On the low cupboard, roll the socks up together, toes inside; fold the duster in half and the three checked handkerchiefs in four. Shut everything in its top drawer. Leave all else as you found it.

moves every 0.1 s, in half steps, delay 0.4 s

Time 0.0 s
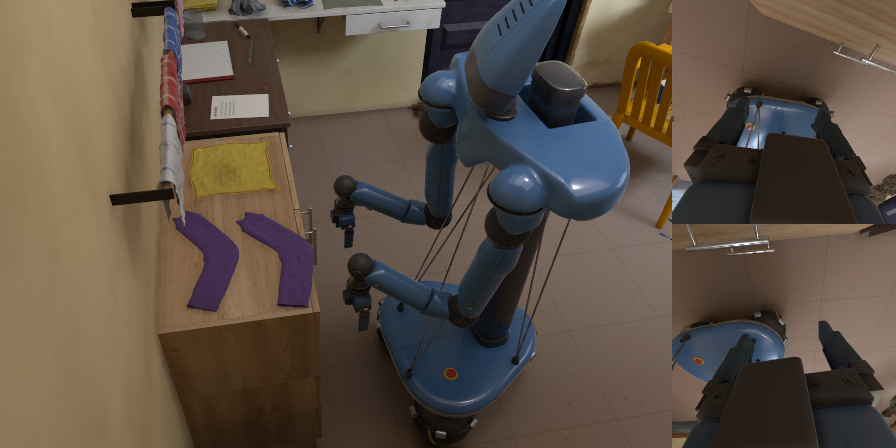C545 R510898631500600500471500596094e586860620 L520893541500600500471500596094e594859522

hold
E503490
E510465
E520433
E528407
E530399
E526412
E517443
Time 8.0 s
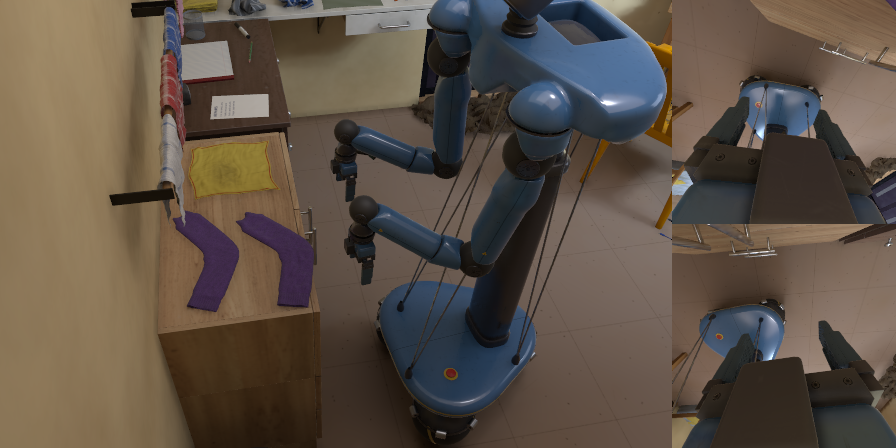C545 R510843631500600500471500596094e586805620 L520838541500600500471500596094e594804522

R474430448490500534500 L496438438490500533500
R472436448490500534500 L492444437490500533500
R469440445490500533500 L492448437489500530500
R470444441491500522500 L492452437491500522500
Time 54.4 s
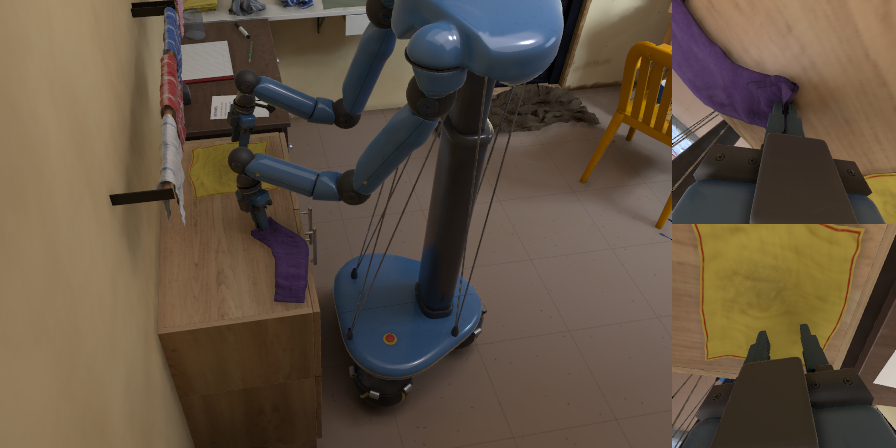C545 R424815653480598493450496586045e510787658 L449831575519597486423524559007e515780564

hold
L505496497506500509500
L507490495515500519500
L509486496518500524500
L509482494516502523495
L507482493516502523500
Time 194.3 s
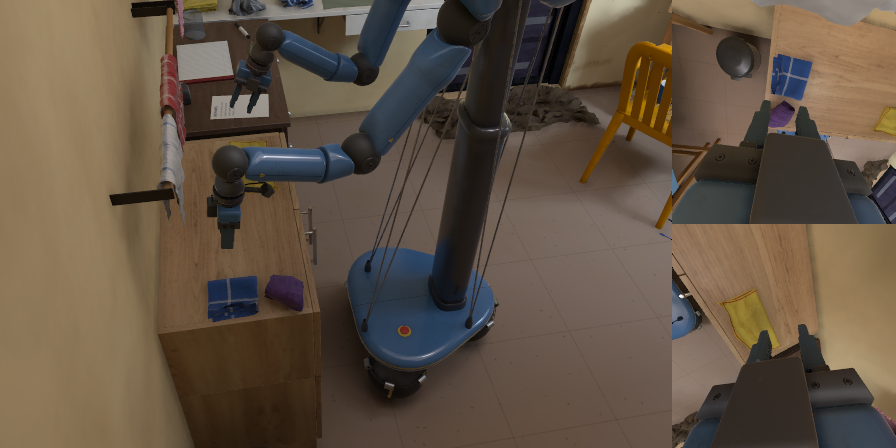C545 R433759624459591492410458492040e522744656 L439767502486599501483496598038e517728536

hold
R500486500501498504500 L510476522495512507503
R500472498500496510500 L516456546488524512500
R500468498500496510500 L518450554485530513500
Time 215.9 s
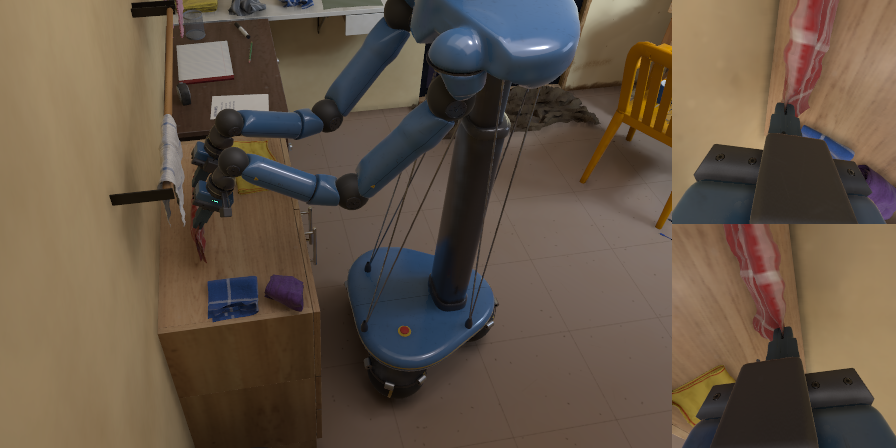C545 R402800586450586491415450485002e495771633 L409800545450586491585551515002e513778557

R528528505499500506500 L528528505499500506500
R528530505499500506500 L526528505499500506500
R526528505499500506500 L526528505499500506500
R526526505499500508500 L526526505499500508500
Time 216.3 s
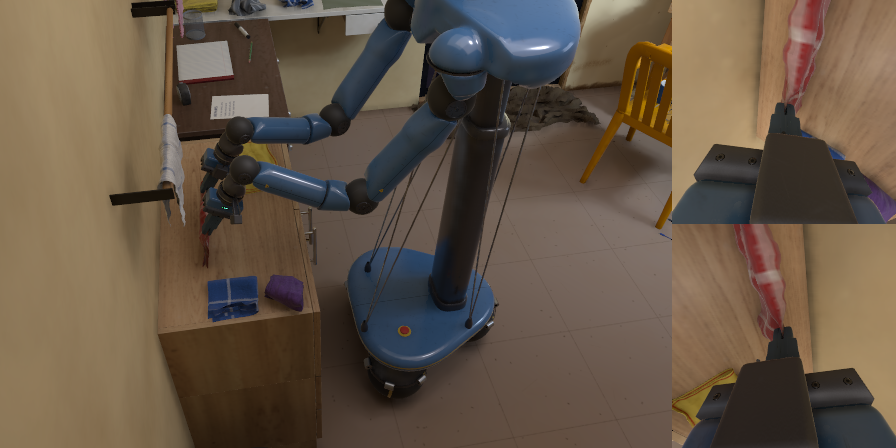C545 R407806587448585490417447485002e501777635 L415807546448585490583553515002e520783558

R526526505499500508500 L526526505499500508500
R528528503499500506500 L526526505499500506500
R528526505499500506500 L526526505499500506500
R526524505499500508500 L526526505499500508500
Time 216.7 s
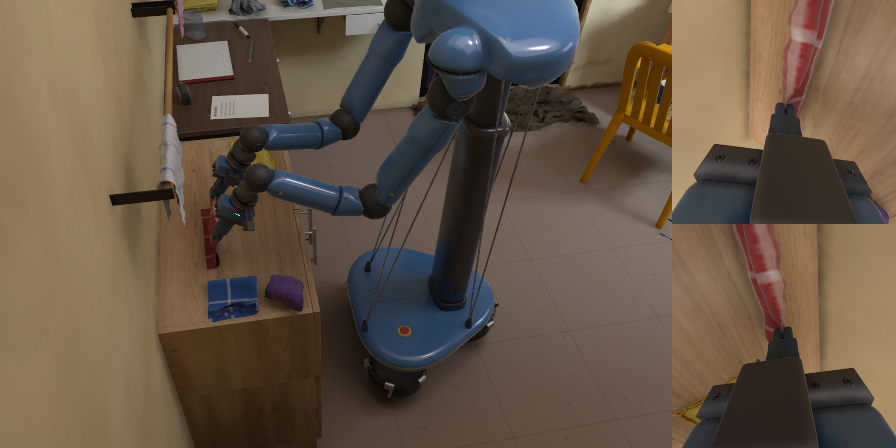C545 R413813588444582489419443486002e509783639 L421813547444582489581557515002e529788559

R524524504499500508500 L526524505499500508500
R526524505501500506500 L526522505499500506500
R526522505499500506500 L526522505499500506500
R526522505499500506500 L526522505499500506500
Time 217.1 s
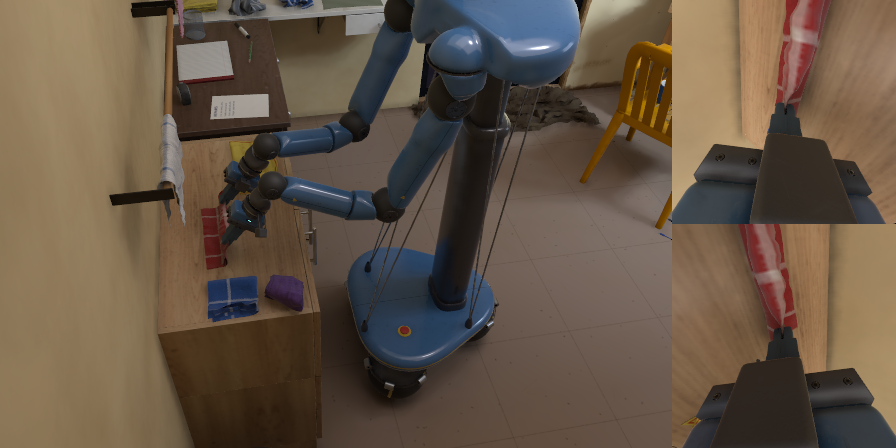C545 R419819589440579489422438486002e516788643 L426819548440579489578561514002e538792560

R524522504499500506500 L526522505499500506500
R524520503499500506500 L524522504499500506500
R526520505499500506500 L524520504499500508500
R520516504499500506500 L520516504
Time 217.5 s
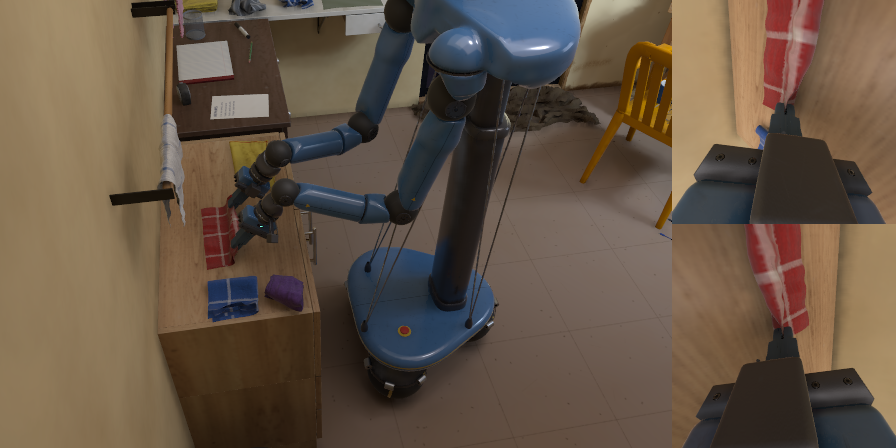C545 R425824590436576488426434487002e523791646 L432824549436576488574565513002e547795560

R510508502
hold
L500500500
hold
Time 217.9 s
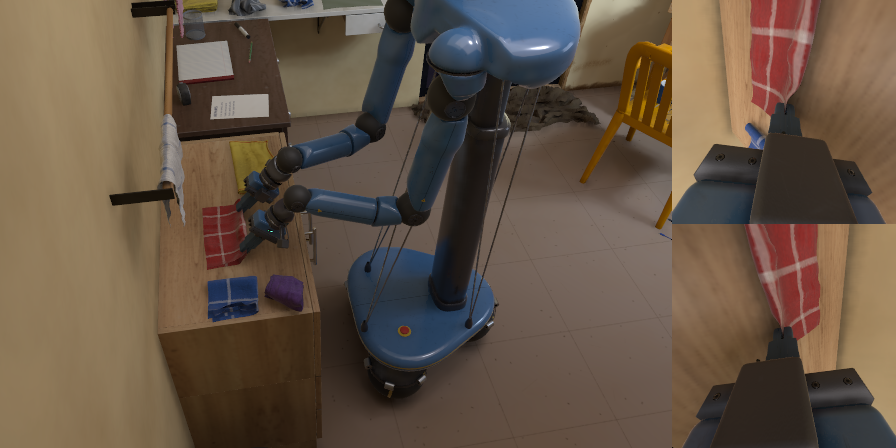C545 R429828591433573488428432487002e529794650 L437828550432573487571569513002e556797561

hold
R500498500500500500514 L502500500500500502514
R500500500
L500502500
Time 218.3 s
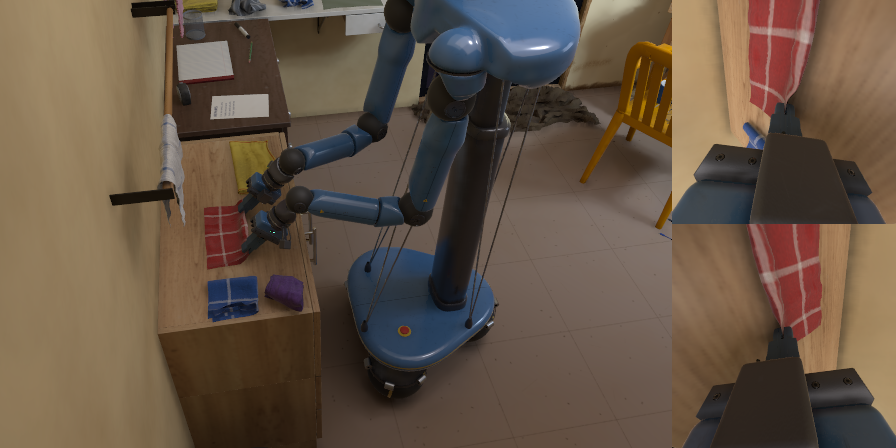C545 R430829591432572488429431487002e531794651 L438829550432572487571569513002e557797561

hold
hold
hold
hold
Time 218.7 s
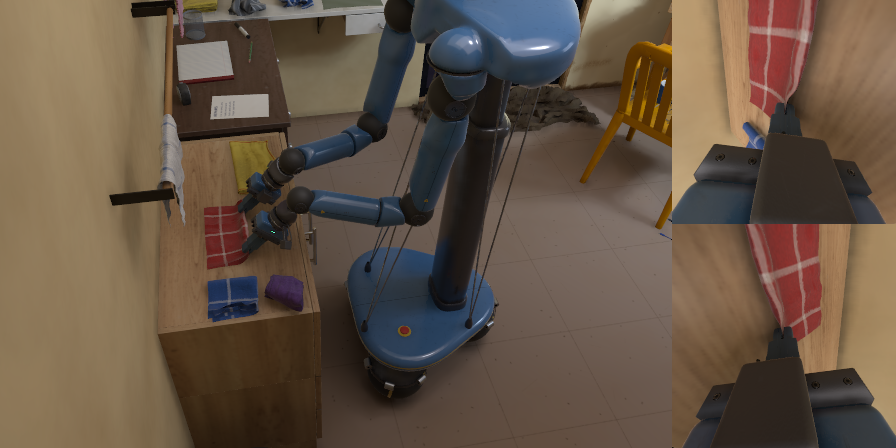C545 R430829591432572488429431487003e530794651 L438829550431572487570570513002e558797561

hold
R504500501 L504500501
R512502502 L512500502
R520502504 L520500504
R526500505 L524500504
R528498505 L528498505
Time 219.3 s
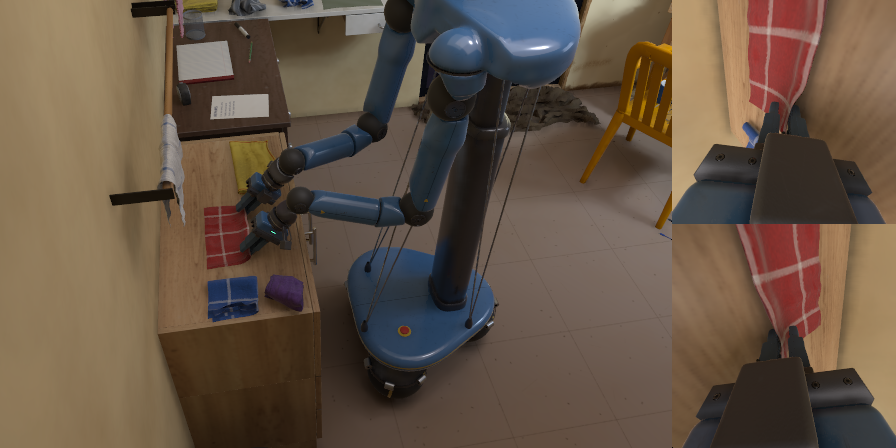C545 R431829591432572488429431487016e530794651 L438829550431572487570570513016e558797561

R526492505 L528492505
R524482504 L526482505
R520460504 L520462504
R513448509500500500524 L511450504502498498534
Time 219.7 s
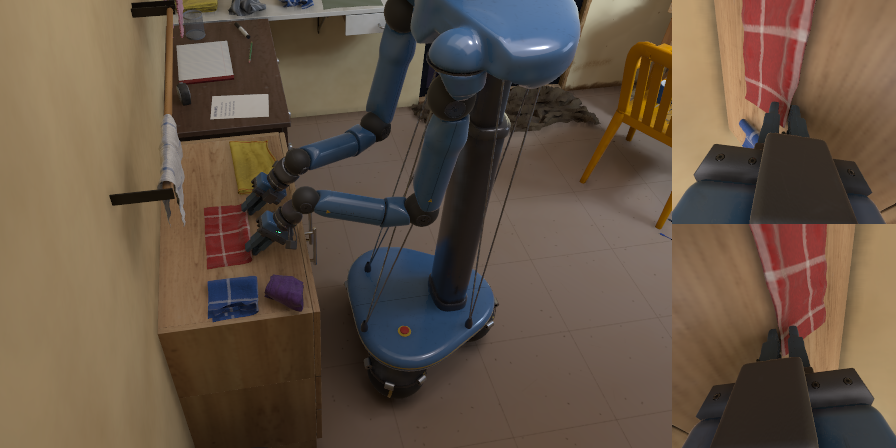C545 R434830592432572488429431487016e533795653 L442830551431572487570570513016e561797561

R503462527499502496500 L499462506511488494500
R495480546500502492500 L490478510518478489500
R492486551500502490500 L485486513518474489500
R493486549500502490500 L485488515518474489500
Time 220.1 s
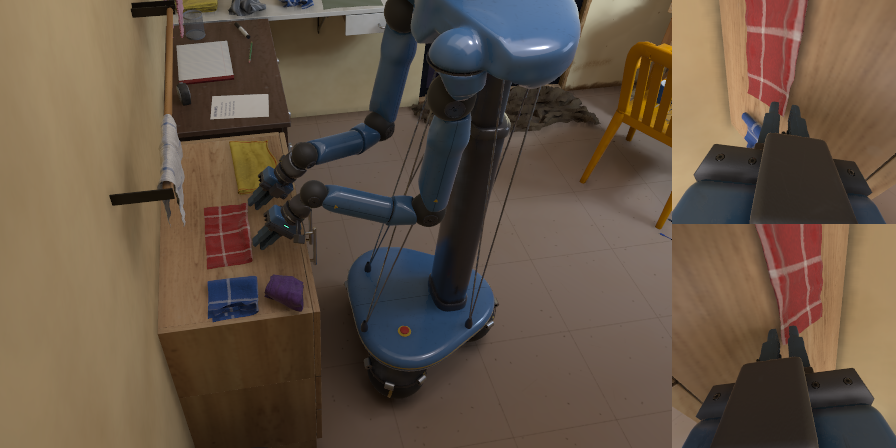C545 R440823593432572487429430487016e536796655 L448824552431572487570570513016e566798562

R493486548500504490500 L485488515519474487500
R495486548500504490500 L487488516521474488500
R493486546500502490500 L486490518520474490500
R493488546500502490500 L486492522518474489500
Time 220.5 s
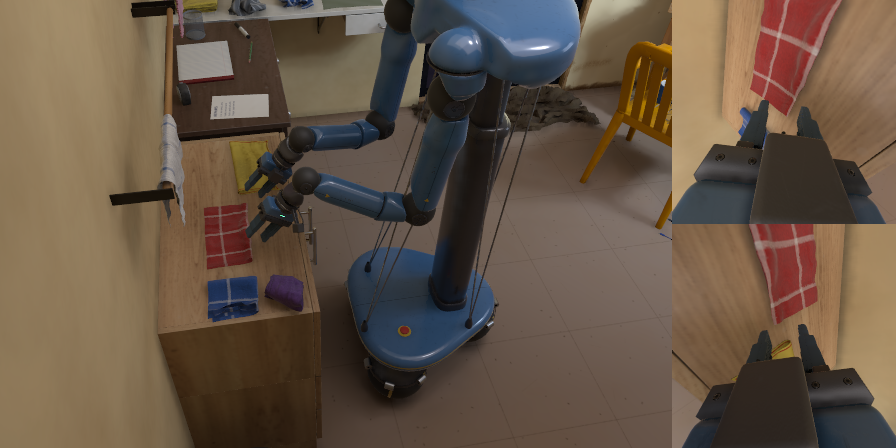C545 R439818602436576488425435488040e537796657 L446819554439578486571562533049e559797562

R493488546500504490500 L484492521518474489500
R493490546502504490500 L484492521520476490500
R494490542502502490500 L485494524520476490500
R496490542500502490500 L485496526518474489500
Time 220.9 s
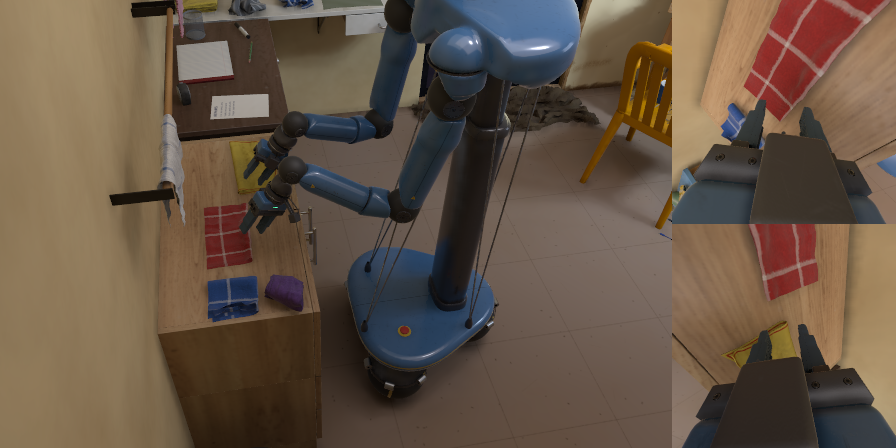C545 R438815613442581489420441490040e536796659 L442816558449585487567549555050e548795563

R496490542500502492500 L485498526516474489500
R494490540499502494500 L483500525516472489500
R493490539501502494500 L483500525514470490500
R493492539 L483500527510470492500
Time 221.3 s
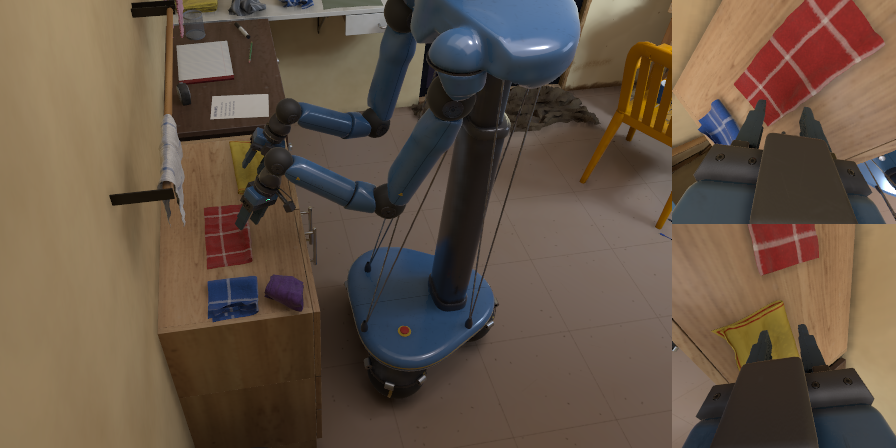C545 R436813623448585490415447492040e533796660 L439815563458590491558534574050e539792564

R493492537501500496500 L482502529510470492500
R495492536501500496500 L482502529510470490500
R493492535 L482502531510470490500
R493494535501500496500 L481502533510470492500
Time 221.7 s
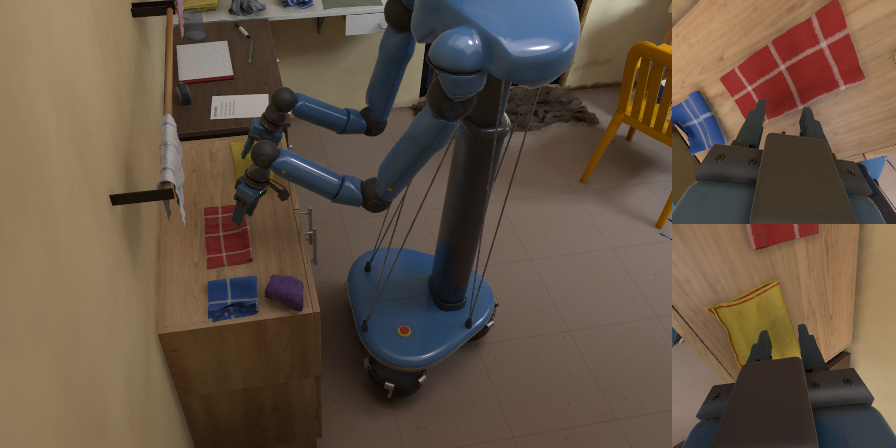C545 R435811632452587491413452493040e531796661 L435815569467594493542521588050e530789565

R491492535 L481502535510470492500
R492492533501500496500 L481504537510470490500
R494494533 L480506539510468490500
R492494531503500496500 L480506539510468492500
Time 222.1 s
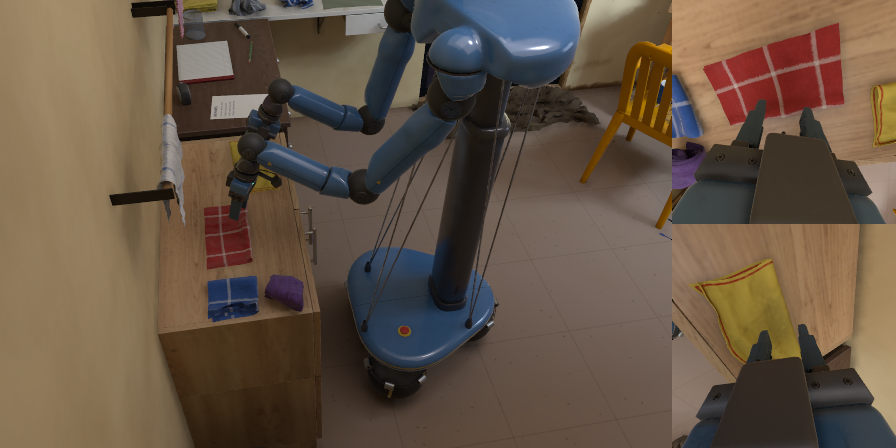C545 R434809640454588491412454492040e529795662 L431816576476597493521512597050e521784569

R492494531 L480508541510470492500
R495496528500502498500 L481508537509474494500
R497498514 L490504520505486497500
R499498504500500498500 L499500504502496498500
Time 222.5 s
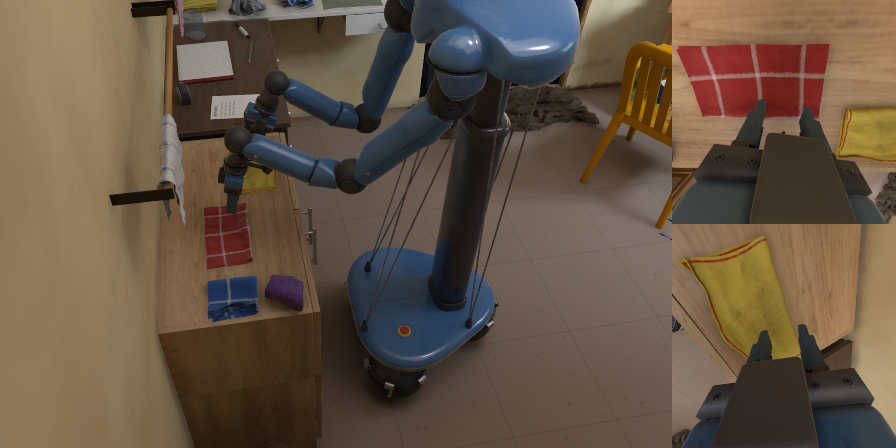C545 R432808647457590491410456492040e526795664 L426817584485599495497504600050e513777572

hold
L500498498
hold
hold
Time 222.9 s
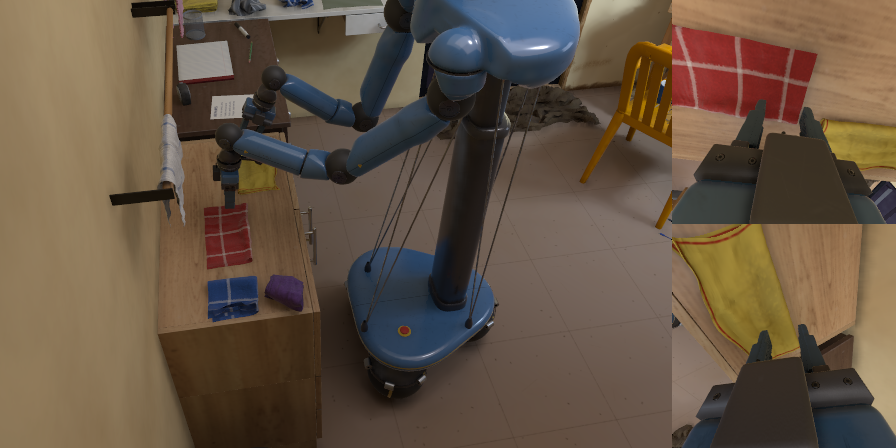C545 R431807652458590492410458493040e524794665 L423819590489599498482500598050e507772575

L490508508498500498500
L478522518500500492500
L477528522500500488500
L483530517498500487500
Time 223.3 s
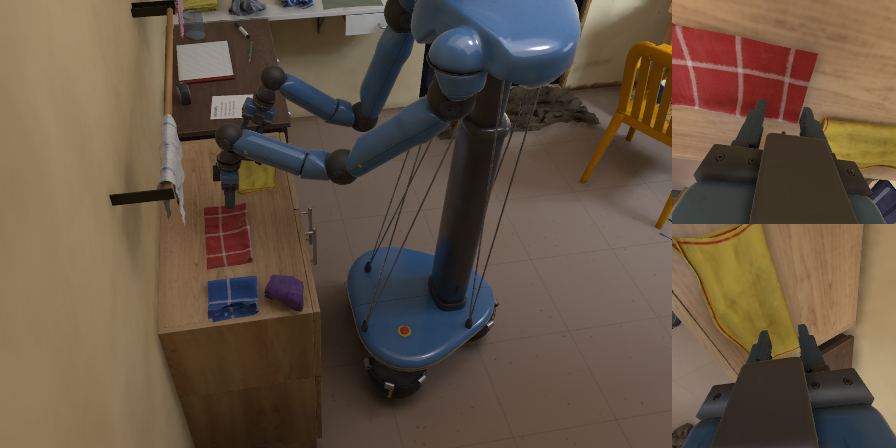C545 R431807652459591492409458492040e524794665 L423818590490599499482499598050e507772575

L490528510498500491500
L497528504499500496500
L502528500500500498500
L502524498
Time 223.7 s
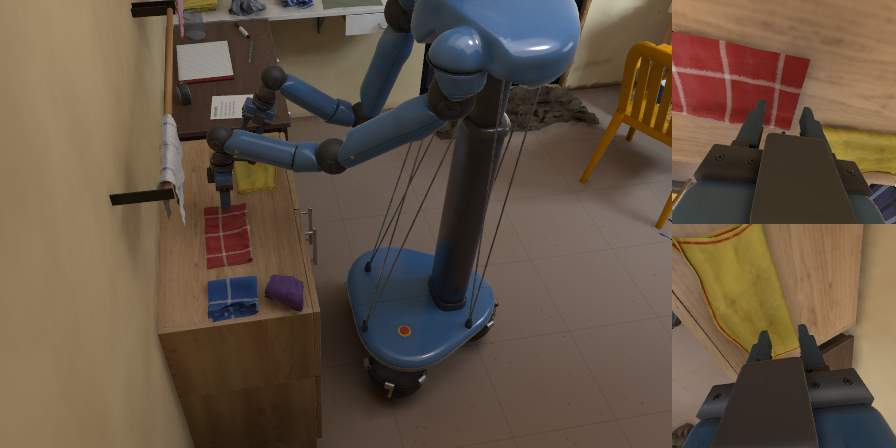C545 R431807652459591492409458492040e524794665 L419823594496600498482501598050e501764577

L500520498
L500516500
R500500500 L500510502
L500506502
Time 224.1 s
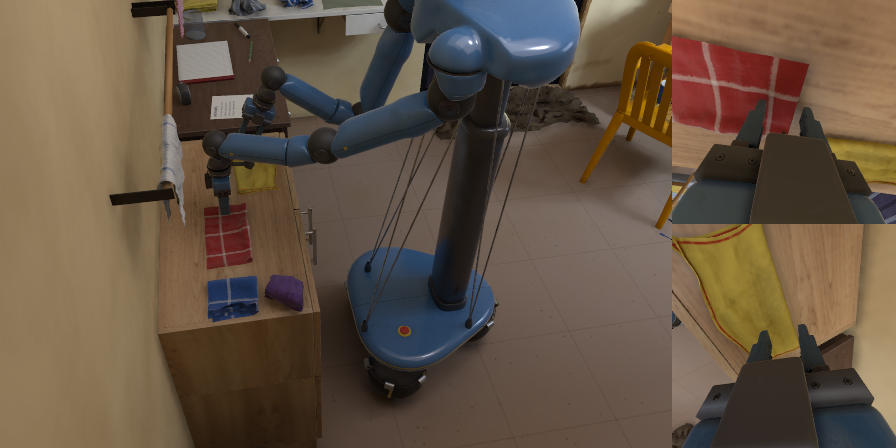C545 R431807652459591492409458492040e524794665 L419829595500600497482503598050e495757579

L500504500
hold
hold
L500504500500500500493
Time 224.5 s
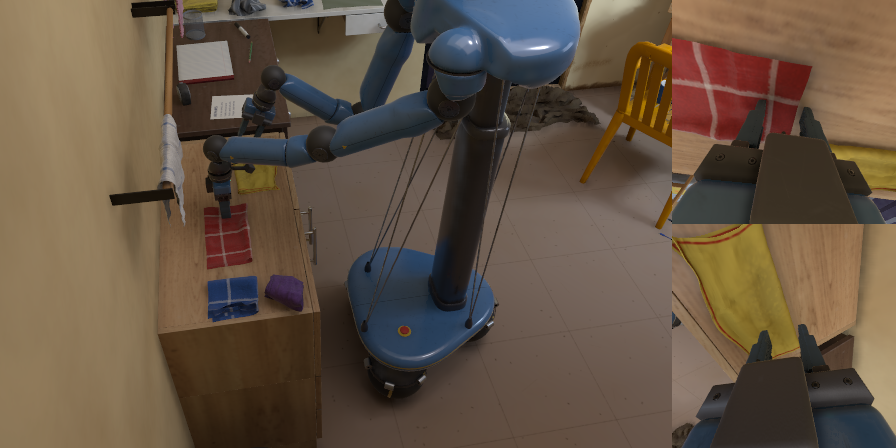C545 R431807652459591492409458492040e524794665 L419833595500600497482503598050e495756579

hold
hold
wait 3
L502504500500500500494
L502504498
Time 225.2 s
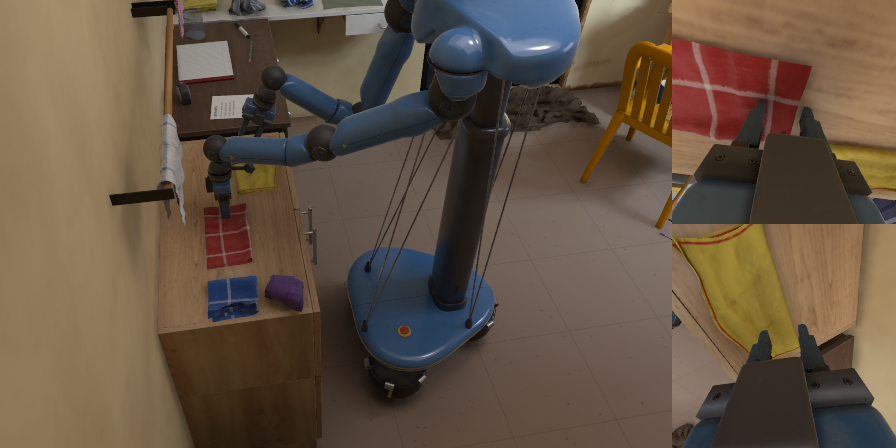C545 R431807652459591492410458492040e524794665 L419833595500600497482502598050e494755579

L503504496500500500494
L503504494
L503504493500500498494
L504504491
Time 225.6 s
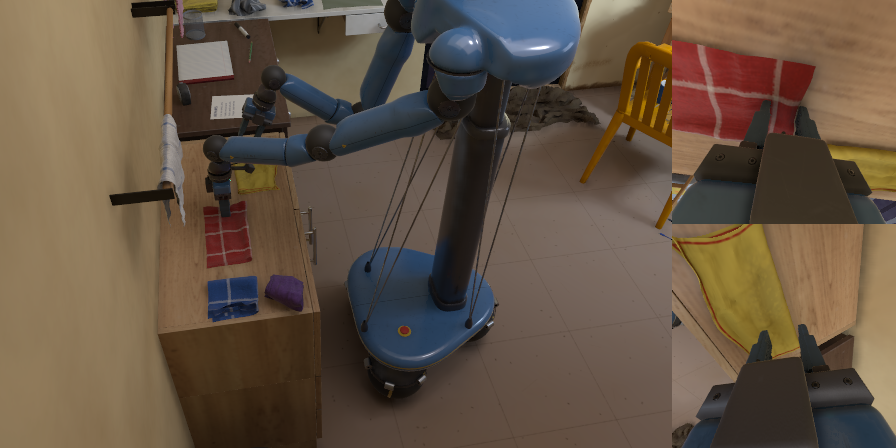C545 R431807652459591492409458492040e524794665 L418833595500600497482503598038e494755579

L501504492500500500495
L503504493
L503504493500500500494
L503504493498500500500
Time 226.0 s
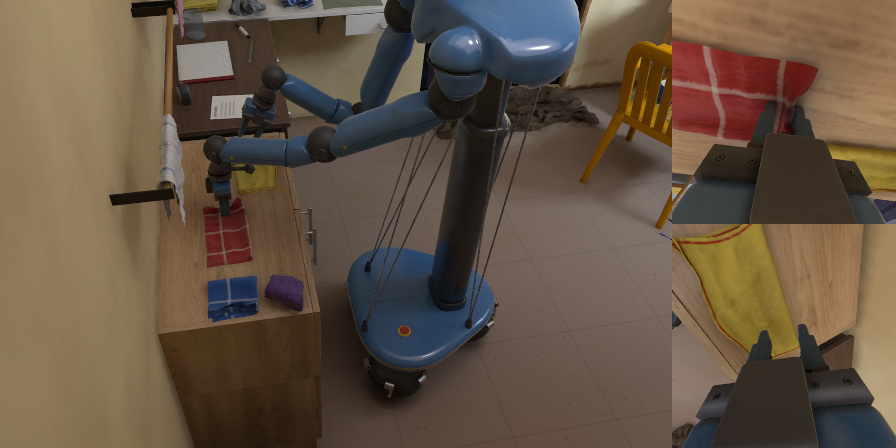C545 R431807652459591492409458492040e524794665 L419833594500600497482503598026e494756578

L503504494498500500494
L503504493
L503504493498500498496
L504504491494500497500
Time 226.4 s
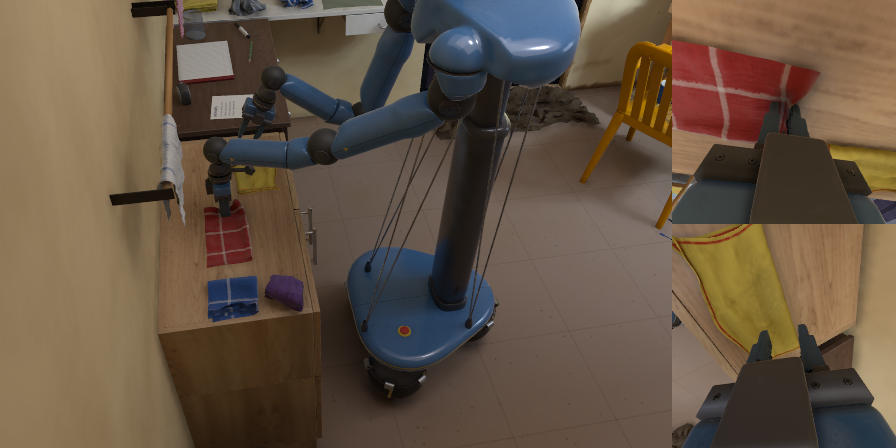C545 R431807652459591492409458492040e524794665 L419833592500600497482503598016e495757578

L503504486492500499497
L504504489492500499500
hold
hold
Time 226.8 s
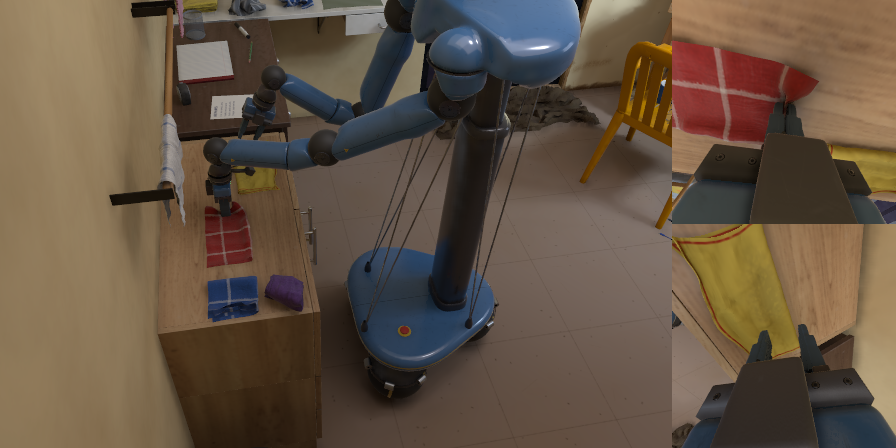C545 R431807652459591492409458492040e524794665 L419833591500600496482504598005e495757577

hold
hold
L503494496508500501500
L505484495516500501500
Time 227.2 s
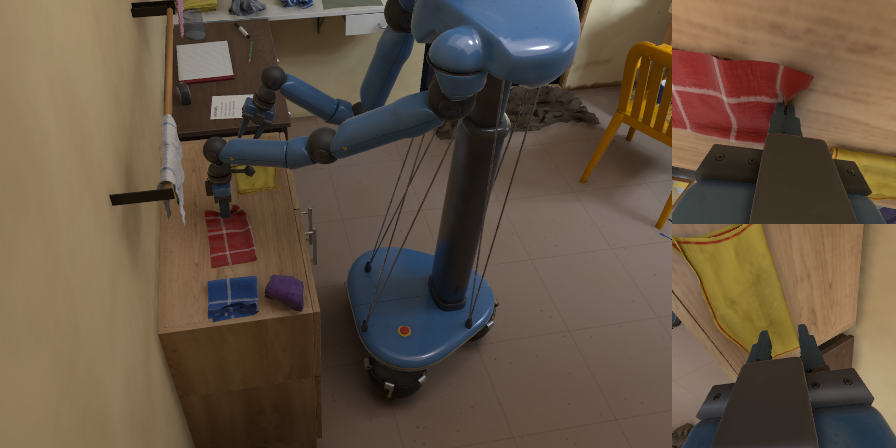C545 R431807652459591492409458492040e524794665 L419833589501600491482509598003e495756578

L505478493518500501500
L504474491518500503500
L504472489518500503500
L503468486520500504500
L503466484520500504500
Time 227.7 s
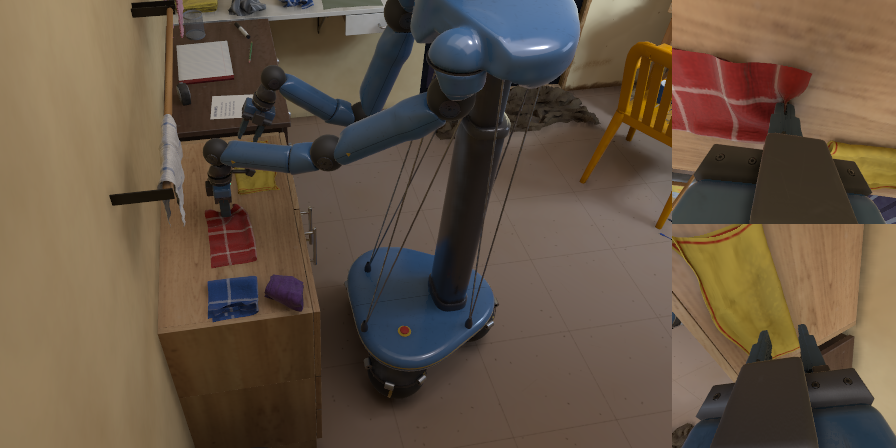C545 R431807652459591492409458492040e524794665 L420831589500600499482501598003e497761576

L504468478520500504500
L505472474521500506500
L507478475521500506500
L505482472518500503500
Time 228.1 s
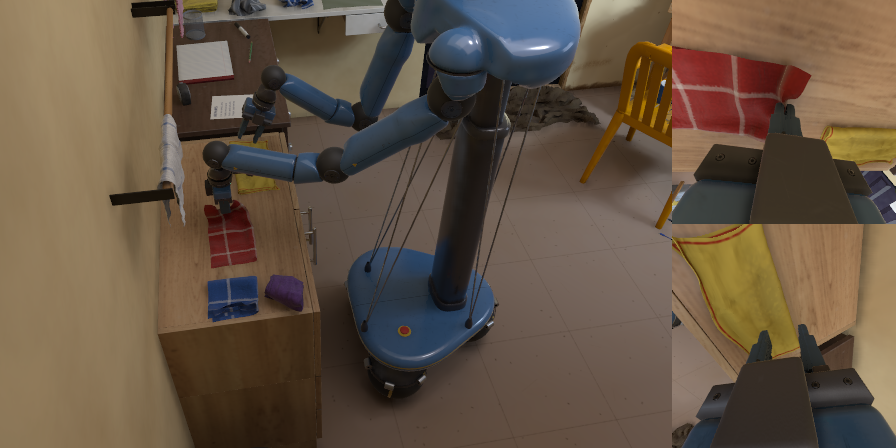C545 R431807652459591492409458492040e524794665 L420825586498599511482489598003e501766570

L506486467516502503500
L507488463517500505500
L507490461517500505500
L509492461515500505500
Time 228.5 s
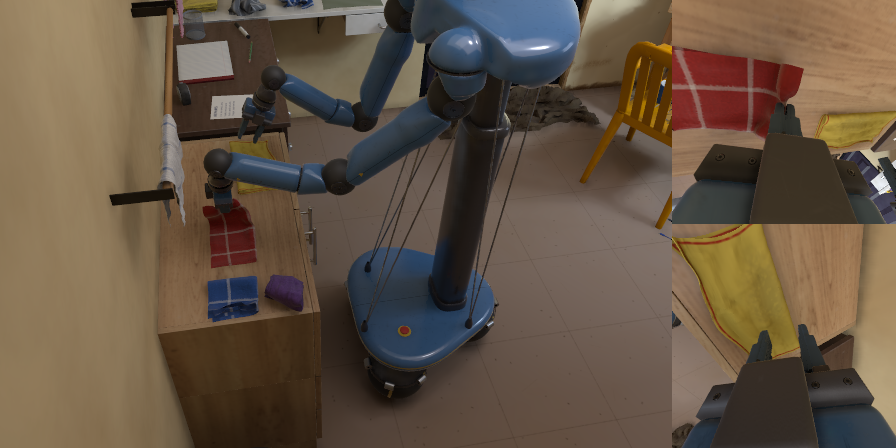C545 R431807652459591492409458492040e524794665 L422818580493596528483471594003e505771564

L507494461515500505500
L507498463515502505500
L507502465513502505500
L509510465511500504500
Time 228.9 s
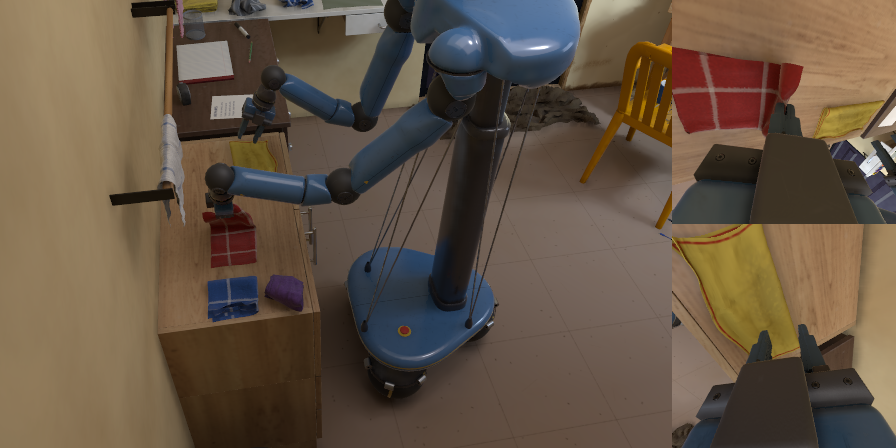C545 R431807652459591492409458492040e524794665 L423816573490592539484460590003e507773557

L508514467509500504500
L506516469509500504500
L506518469511500504500
L506520471510500502500
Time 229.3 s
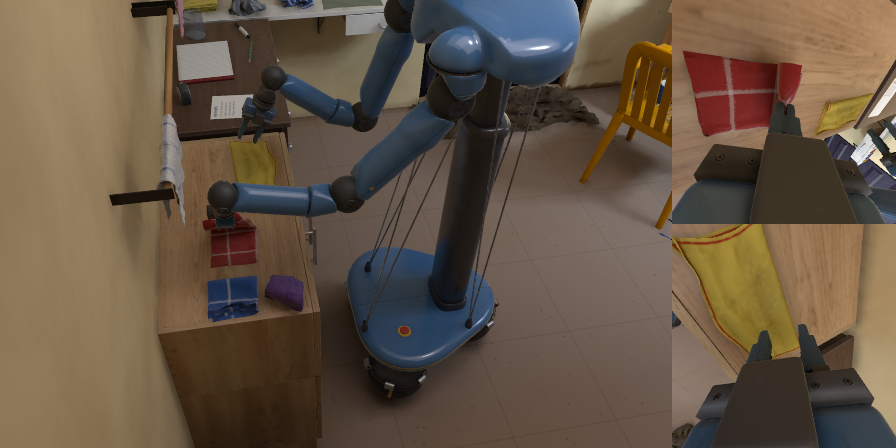C545 R431807652459591492409458492040e524794665 L425816564487586549487449585003e510775551

L505518474508500501500
L504518478506500503500
L504520478506500503500
L504520480
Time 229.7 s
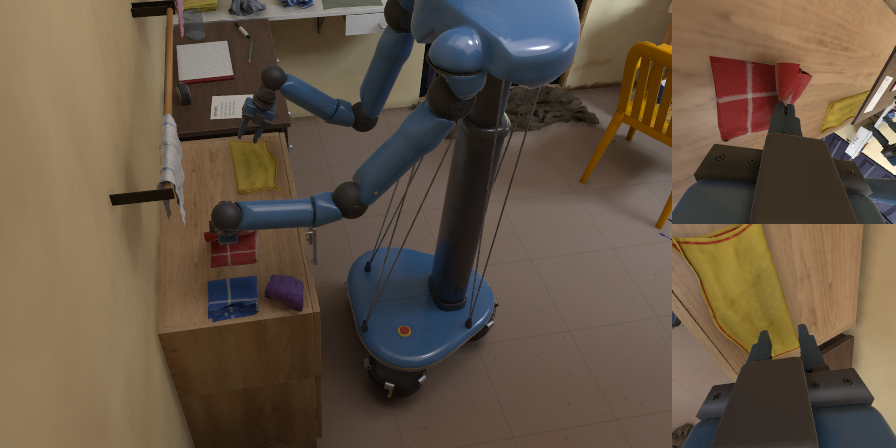C545 R431807652459591492409458492040e524794665 L426820557485581556489442581003e512776546

L503520482504500501500
L503522482504500501500
L503522486504500501500
L501514494
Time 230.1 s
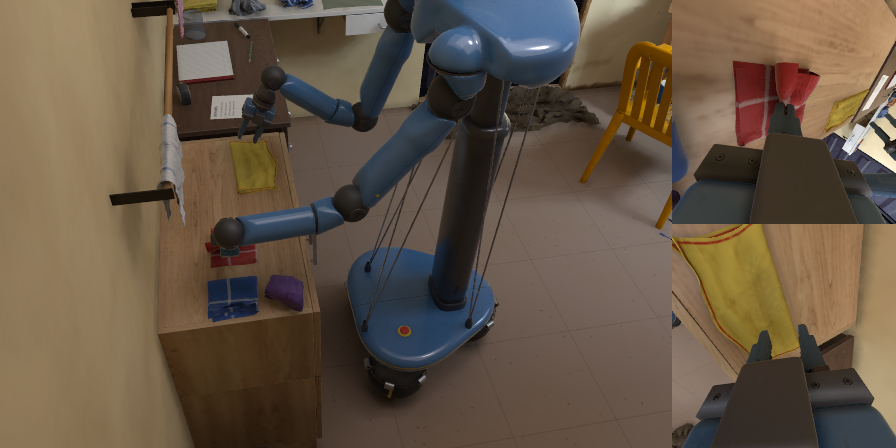C545 R431807652459591492409458492040e524794665 L427824552484578560489438578003e512775543

hold
hold
L502498500
hold
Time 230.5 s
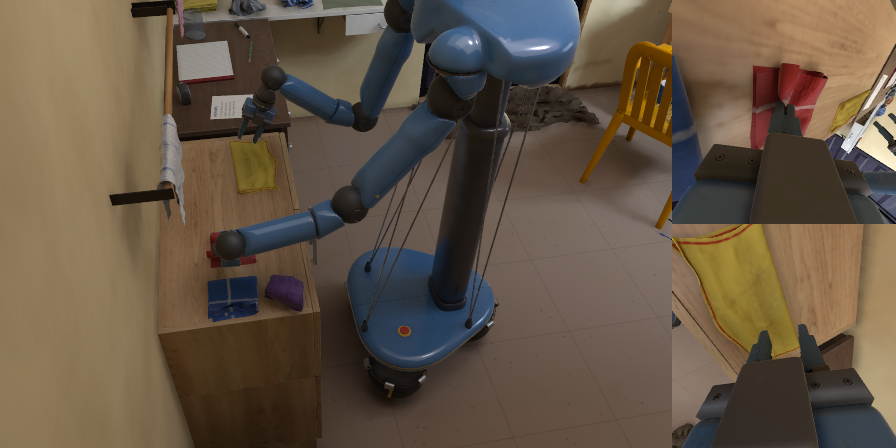C545 R431807652459591492409458492040e524794665 L428829549483576562490436576003e512774540

hold
hold
L509498504496502499500
L517498505490502500511
L514498503480500498500
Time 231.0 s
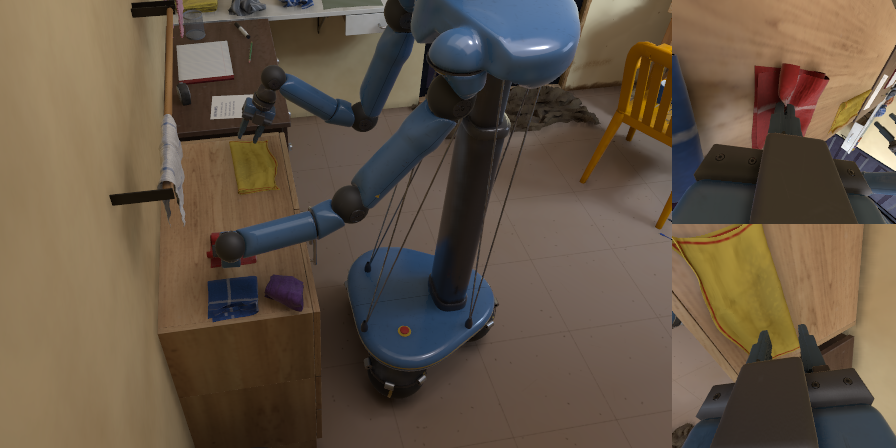C545 R431807652459591492409458492040e524794665 L428829549483576562490436576003e512774540

L504498499471498494523
L501498494467496494500
L501500492469498494536
L502502488469498494500
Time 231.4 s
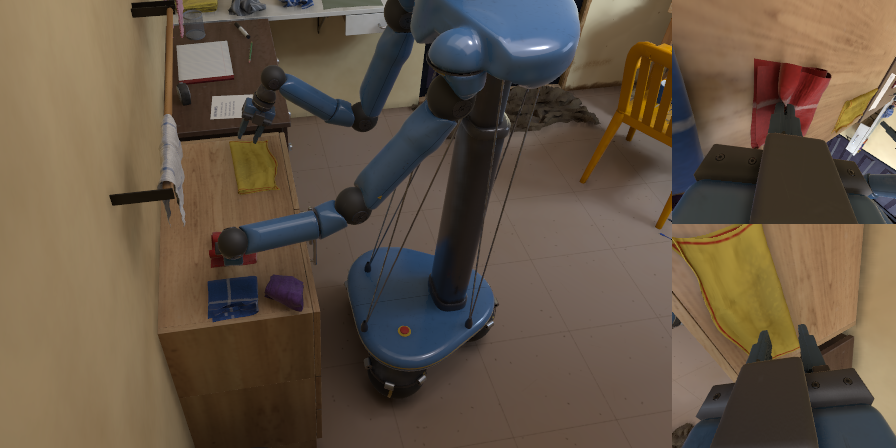C545 R431807652459591492409458492040e524794665 L429829549484579559491439578003e514776541

L503502486469498494500
L503500484471498494500
L503500484472498495500
L503500486476498496500
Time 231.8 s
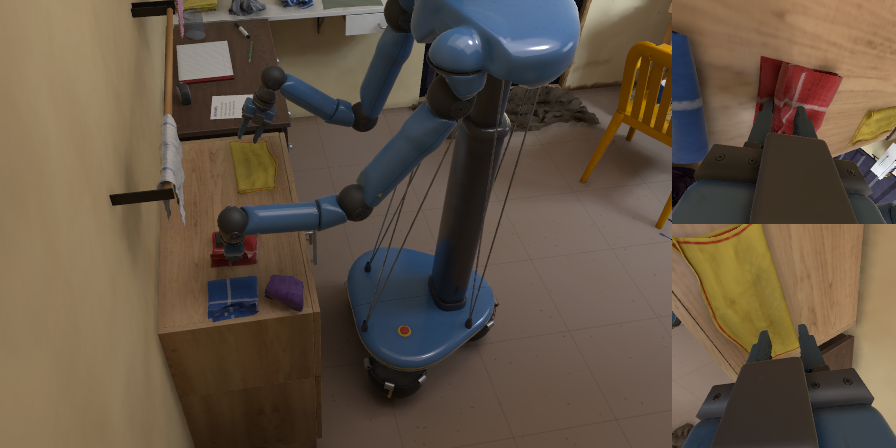C545 R431807652459591492409458492040e524794665 L430829548487592537487462591039e515778546

L503500484478498496500
L503498486482500497500
L503492486488500498500
L502480488494500499500
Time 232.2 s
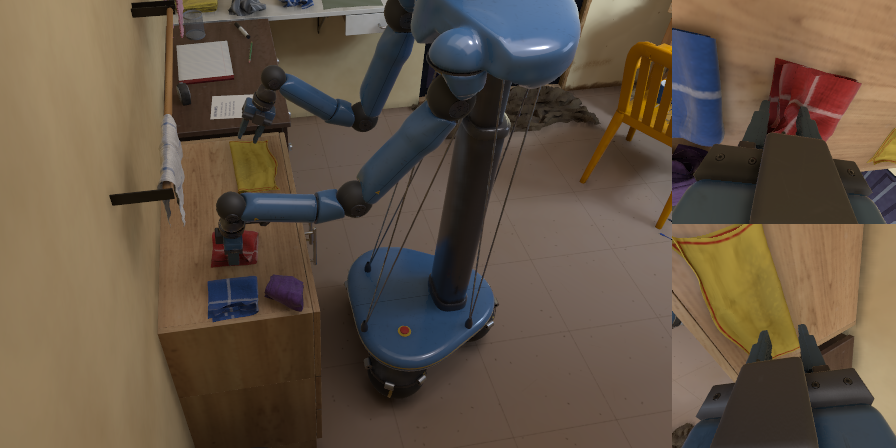C545 R431807652459591492409458492040e524794665 L431829544490598515484483597040e515779550

L503468494496500499500
L509460506
L513454519
L517454530
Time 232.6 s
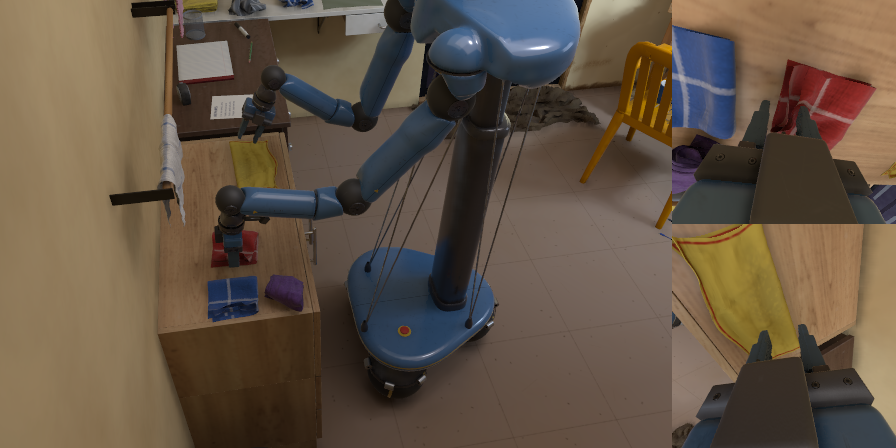C545 R431807652459591492409458492040e524794665 L431828541492600504483495598040e514778552

L518458534
L512474523
L504492509500500500500
hold
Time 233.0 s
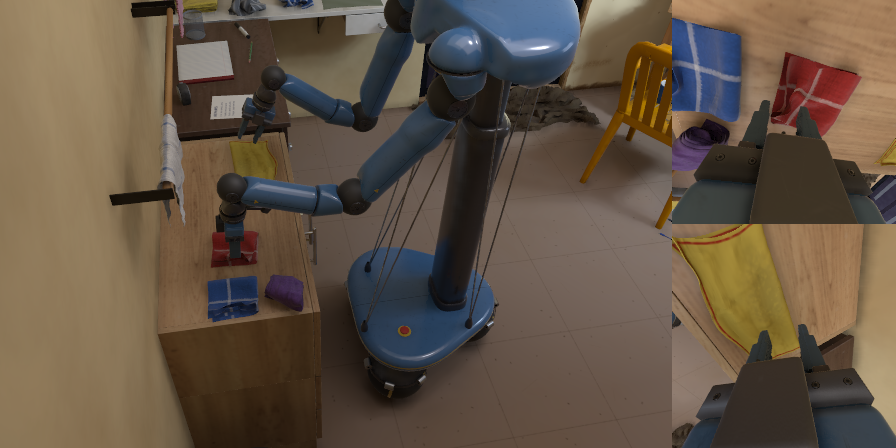C545 R431807652459591492409458492040e524794665 L433819543492600503483496598040e515779553

hold
L492500509498514500504
L486500520498530500500
L485500524498536500500
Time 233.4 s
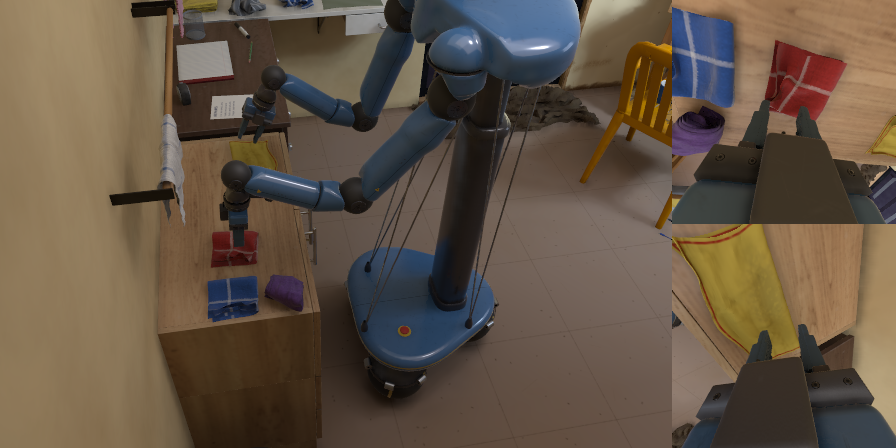C545 R431807652459591492409458492040e524794665 L436814547492600502483496598040e516780555

L485500524498536498500
L486502522498536498500
L486502520498536500500
L486502520498536500500
